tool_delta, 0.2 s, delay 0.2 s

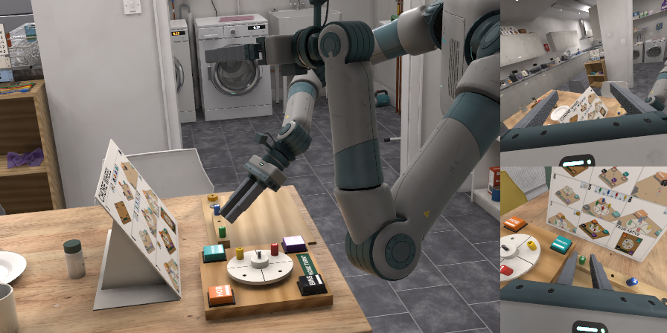R -96 647 1470, -70 63 -34, -44 0 90, 30. L -31 199 1199, -67 14 73, 74 11 66, 128. Base. Camera 738, -2 33 94, 100 6 0

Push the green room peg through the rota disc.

R498499507 L500500500500500500500 B500500500
